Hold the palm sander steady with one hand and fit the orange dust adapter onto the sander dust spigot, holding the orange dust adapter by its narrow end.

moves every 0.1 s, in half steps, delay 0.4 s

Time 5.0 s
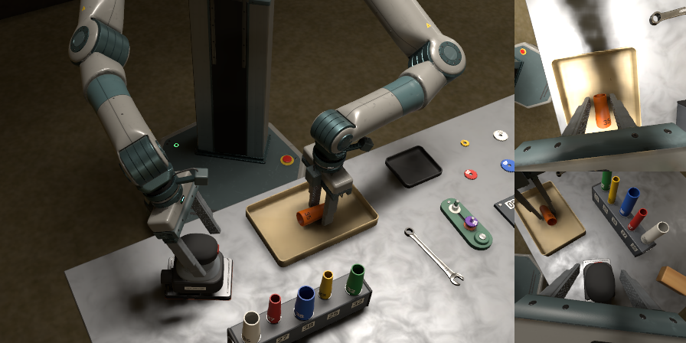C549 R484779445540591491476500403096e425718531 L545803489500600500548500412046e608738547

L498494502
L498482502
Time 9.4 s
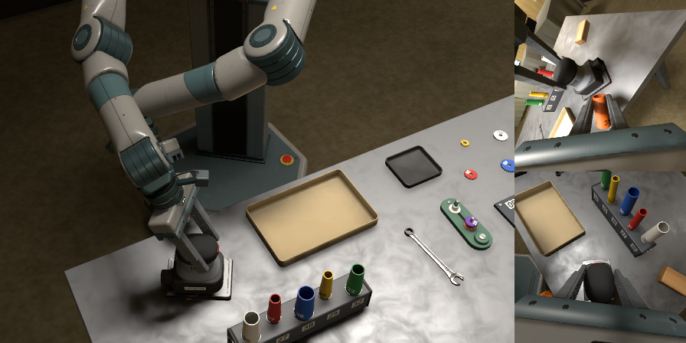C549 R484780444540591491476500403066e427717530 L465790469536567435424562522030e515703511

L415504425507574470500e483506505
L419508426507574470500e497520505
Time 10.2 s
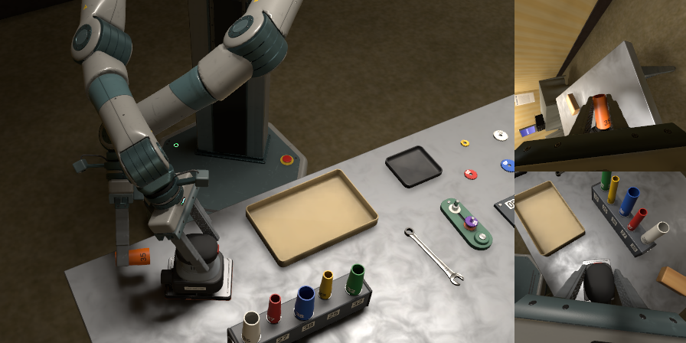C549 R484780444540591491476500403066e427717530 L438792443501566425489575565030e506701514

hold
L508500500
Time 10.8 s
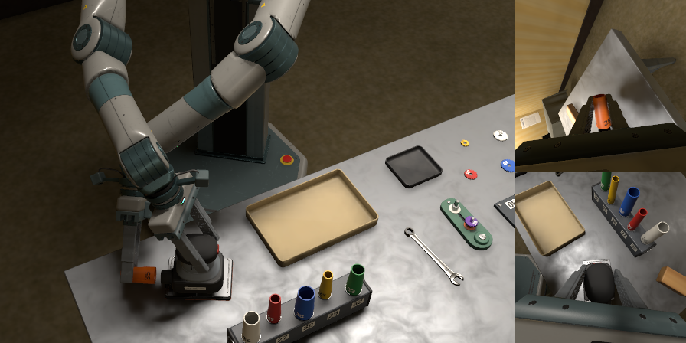C549 R484780444540591491476500403066e427717530 L442798439493567426502575567030e511702512

hold
hold
L504500501
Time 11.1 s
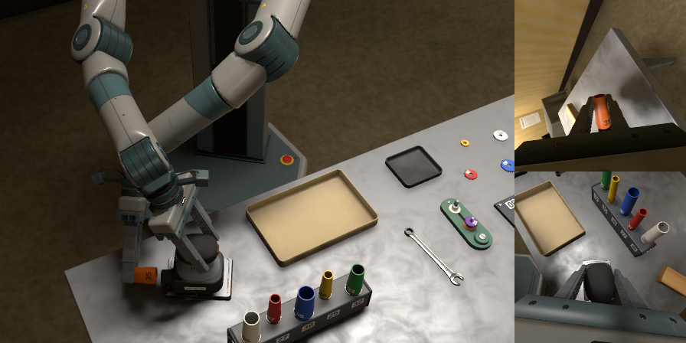C549 R484780444540591491476500403066e427717530 L443798439493567426502574567030e512702512

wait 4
L502498500500500498500
L506498497
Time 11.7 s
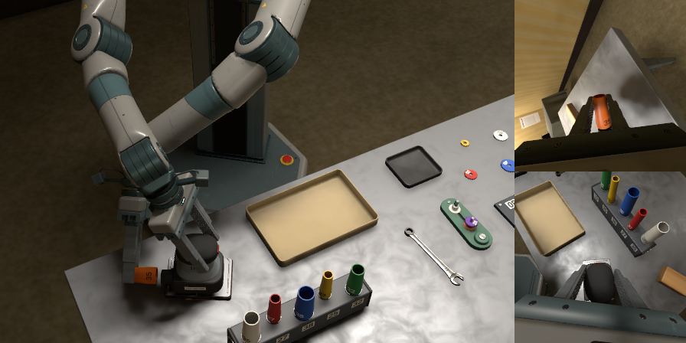C549 R484780444540591491476500403066e427717530 L443798439493567426502574567030e512702512

L507498497
L512498498
L514498499
L514498501
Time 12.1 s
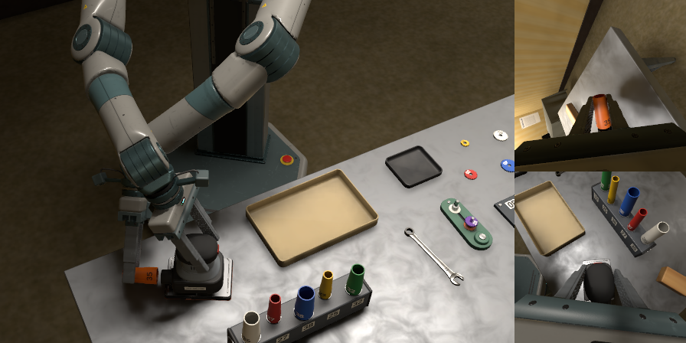C549 R484780444540591491476500403066e427717530 L443798439493567426502574567030e512702512

L514498501
L514498499
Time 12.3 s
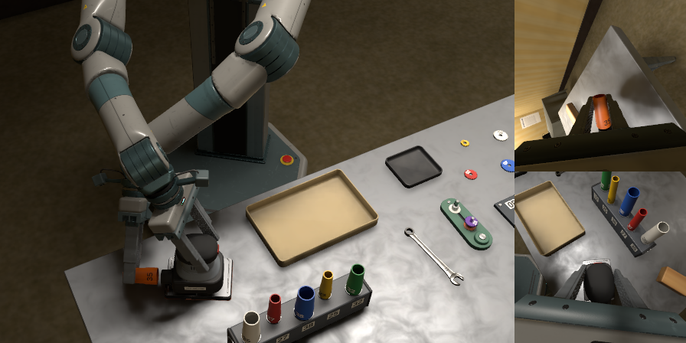C549 R484780444540591491476500403066e427717530 L444798439494567426503574567030e512702512

L512500500
L512500500
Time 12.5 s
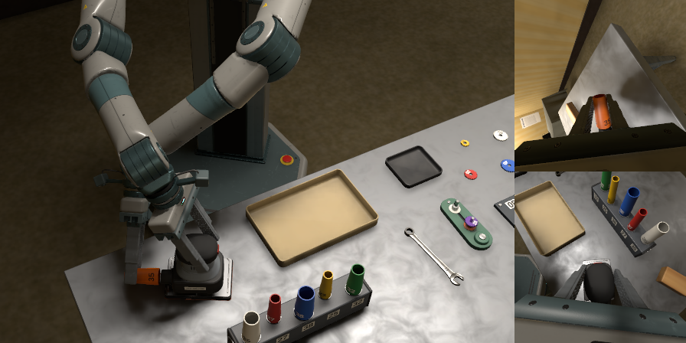C549 R484780444540591491476500403066e427717530 L445798439494567426503574567030e513702512

hold
L506498501
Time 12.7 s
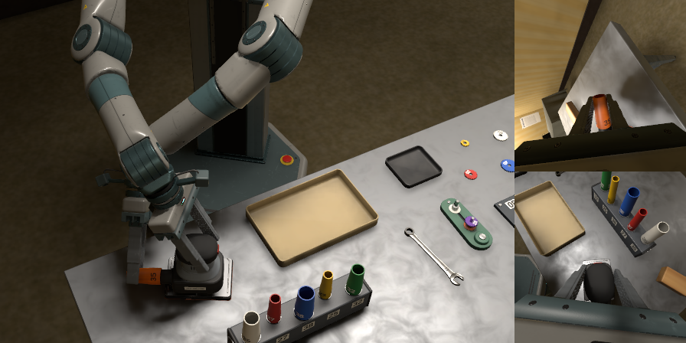C549 R484780444540591491476500403066e427717530 L446798439494567426503574567030e514701511

hold
hold
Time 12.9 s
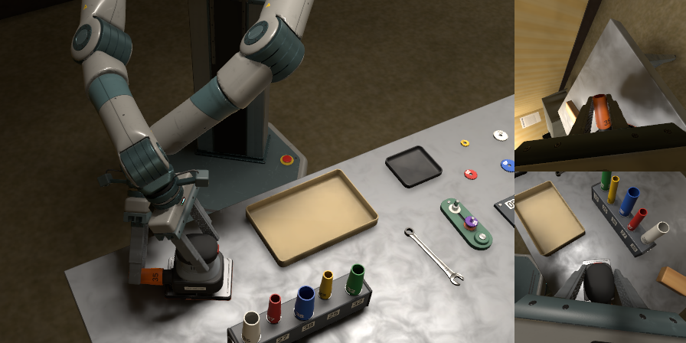C549 R484780444540591491476500403066e427717530 L447798439494567426503574567030e514701511

R499510504 L510498500
R497510505 L514498501500498498500
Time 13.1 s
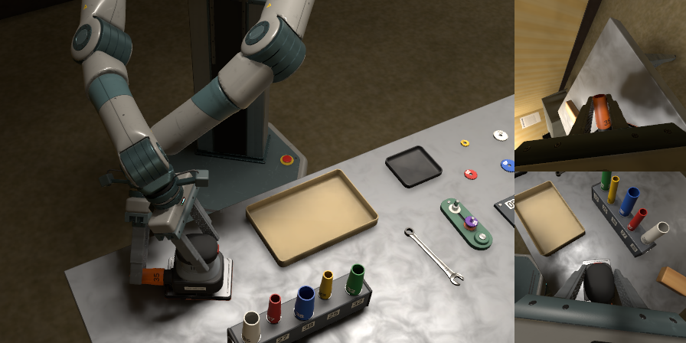C549 R484780444540591491476500403066e427717530 L447798439494567426503574567030e515701511

R497514505 L518498501
R495516505 L522498500
R493516503 L524498499499496496500
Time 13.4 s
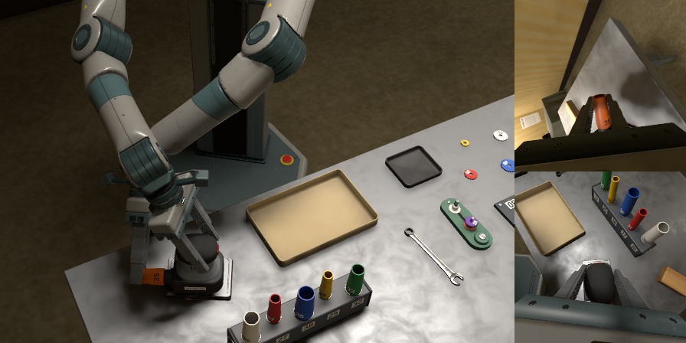C549 R484780444540591491476500403066e427717530 L447798439493567426503574567030e515701511

R489516504 L526498497499494496500
R488516502498508502500 L523496492500490498500
